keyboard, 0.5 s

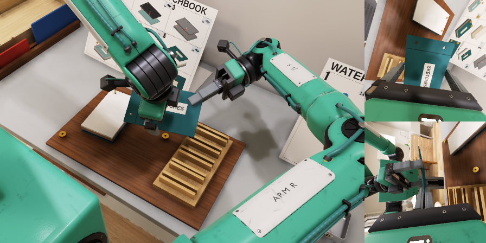R 67 558 541, -83 30 -47, 10 90 42, 2. L -9 568 525, 9 89 44, 20 -45 87, 110. Base. Camera 771, 5 76 65, 100 -7 0

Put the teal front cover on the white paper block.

R> x2 L> x16
